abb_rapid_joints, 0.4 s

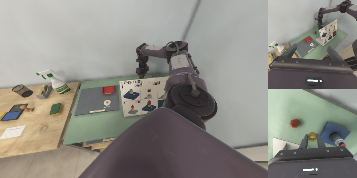R joints 86 68 -111 56 -69 12 -83, 455 -597 105, -1 0 -100, -28 -96 0, 29. L joints 107 58 -67 99 -70 43 -109, 489 108 563, 12 -81 -57, -99 -9 -7, 110. Torso joints 841. Base. Head -50 51. Camera 106 -60 707, 40 -49 -77, -77 -64 0
T_ROB_R: MoveAbsJ [86.5,68.0,-111.2,55.9,-68.8,12.4,-83.0], vmax, fine, tool0;
T_ROB_R: g_MoveTo 29.2;
T_ROB_L: MoveAbsJ [107.0,57.9,-67.2,99.1,-70.4,43.2,-109.3], vmax, fine, tool0;
T_ROB_L: g_MoveTo 110.0;
Set_torso [840.9];
Set_base [0.0,0.0,0.0];
Set_head [-50.1,50.5];

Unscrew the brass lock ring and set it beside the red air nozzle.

T_ROB_R: MoveAbsJ [72.6,61.0,-107.8,47.2,-58.7,15.1,-64.5], vmax, fine, tool0;
T_ROB_R: g_MoveTo 0.0;
T_ROB_L: MoveAbsJ [106.9,58.0,-67.2,99.3,-70.3,43.2,-109.2], vmax, fine, tool0;
Set_base [-0.1,0.2,0.0];
